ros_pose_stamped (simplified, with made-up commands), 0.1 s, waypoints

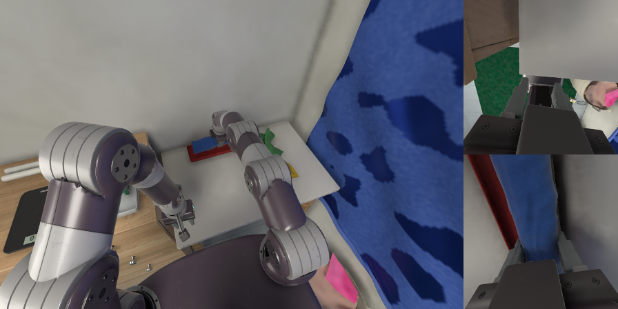R 690 -198 62, 33 0 -94, 94 -2 33, 54. L 292 52 133, 1 0 -100, -10 -100 0, 42. Base. Head -20 52. Camera 14 -27 829, 58 -21 -79, -34 -94 0
right_pose: {position: {x: 0.6903, y: -0.1983, z: 0.0619}, orientation: {x: 0.703, y: 0.691, z: 0.119, w: 0.119}}
right_gripper: {position: 0.0538}
left_pose: {position: {x: 0.2922, y: 0.0518, z: 0.1329}, orientation: {x: 0.999, y: -0.048, z: 0.005, w: 0.002}}
left_gripper: {position: 0.0425}
base: {forward: 0.0000, left: 0.0000, turn_left: 0.000}
head: {pan: -0.350, tilt: 0.908}

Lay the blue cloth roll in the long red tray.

right_pose: {position: {x: 0.6909, y: -0.1977, z: 0.0453}, orientation: {x: 0.703, y: 0.691, z: 0.119, w: 0.119}}
right_gripper: {position: 0.0512}
left_pose: {position: {x: 0.2919, y: 0.0523, z: 0.1330}, orientation: {x: 0.999, y: -0.052, z: 0.005, w: 0.003}}
base: {forward: 0.0004, left: -0.0004, turn_left: 0.000}
head: {pan: -0.343, tilt: 0.908}
